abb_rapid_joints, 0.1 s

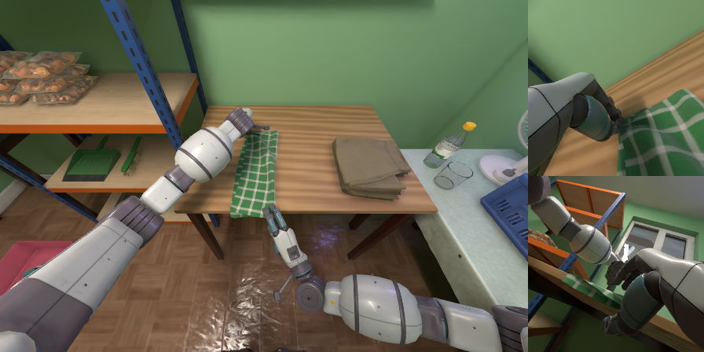R joints 44 46 -82 114 -99 -62 124, 507 -20 758, 86 40 -33, 30 14 94, 71, tips 21 12 153, 30 103 154, 6 103 154. L joints 72 19 -47 78 2 -60 51, 956 82 806, 32 3 -95, -94 -8 -32, 0, tips 19 -51 153, 31 -62 155, 5 -56 152. Torso joints 437. Base. Head 0 52. Camera 211 0 1385, 62 0 -78, 0 -100 0
T_ROB_R: MoveAbsJ [44.2,46.4,-82.4,113.7,-99.1,-62.4,123.8], vmax, fine, tool0;
T_ROB_R: g_MoveTo 70.6;
T_ROB_R: Set_thumb [21.3,12.4,153.0];
T_ROB_R: Set_index [29.7,103.5,154.2];
T_ROB_R: Set_middle [5.8,103.2,154.4];
T_ROB_L: MoveAbsJ [72.0,18.7,-46.7,78.3,2.1,-60.2,50.8], vmax, fine, tool0;
T_ROB_L: g_MoveTo 0.0;
T_ROB_L: Set_thumb [19.1,-50.6,152.8];
T_ROB_L: Set_index [30.9,-61.7,154.7];
T_ROB_L: Set_middle [4.7,-55.7,151.7];
Set_torso [437.3];
Set_base [0.0,0.0,0.0];
Set_head [0.1,51.5];

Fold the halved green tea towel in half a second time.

T_ROB_R: g_MoveTo 70.5;
T_ROB_R: Set_thumb [21.4,12.6,153.0];
T_ROB_R: Set_index [29.7,103.4,154.1];
T_ROB_R: Set_middle [5.8,103.0,154.5];
T_ROB_L: MoveAbsJ [72.6,18.8,-46.6,77.8,5.1,-61.5,48.8], vmax, fine, tool0;
T_ROB_L: Set_thumb [26.6,-85.3,136.0];
T_ROB_L: Set_index [27.8,-35.9,141.8];
T_ROB_L: Set_middle [7.1,-50.3,147.6];
Set_base [0.0,-0.1,0.0];
